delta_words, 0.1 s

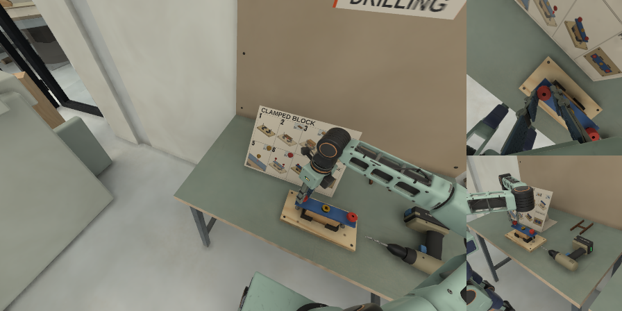R 267 649 370, 0 100 1, 84 0 54, 31. Base. Head 26 49. Camera 770, 0 75 66, 100 0 0

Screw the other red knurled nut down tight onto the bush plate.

R down 4 near 1 tipnear 1 cw 12 close 10 B500500500
